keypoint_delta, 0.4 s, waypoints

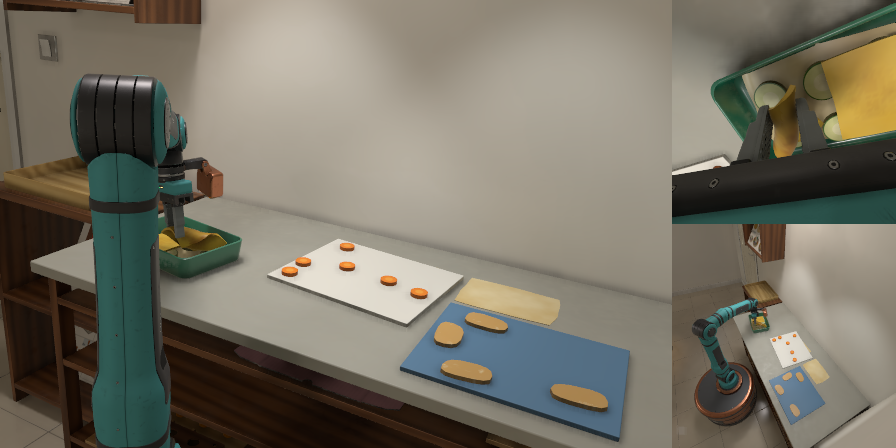R -336 514 1336, 10 99 -10, -67 14 73, 26. Camera 600, 2 33 94, 100 -7 0

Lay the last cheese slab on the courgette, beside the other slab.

R518506477500499496494500502
